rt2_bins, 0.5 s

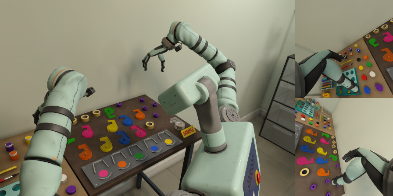R 508 -331 282, -1 0 -100, 93 38 0, 64, tips 13 1 105, 18 77 106, 3 77 105. L 576 203 254, 0 0 -100, -100 0 0, 81, tips 13 10 103, 18 -89 104, 3 -90 105. Base. Camera 88 579 689, 38 -78 -49, -88 -47 6

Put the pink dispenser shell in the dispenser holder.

0 169 158 55 128 128 247 67 128 128 128 128 128 128 128 128 128 128 128 128 128 128 128 0 128 128 128 128 128 128 128 128 128 128 128 128
